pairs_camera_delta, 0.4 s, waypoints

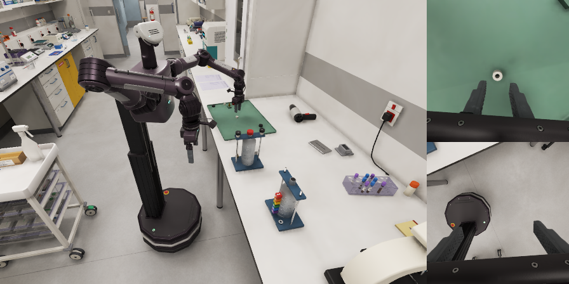R -85 39 940, 1 81 59, -9 59 -80, 110. L 192 -254 1742, 1 81 59, 64 -46 62, 36. Base. Camera 901, -1 -81 -59

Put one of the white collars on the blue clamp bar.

R: rotation rx=+0.0 ry=+0.0 rz=+0.0 | L: position x=+0 y=+45 z=+32 | base forward=+0 left=+0 turn_left=+0.0
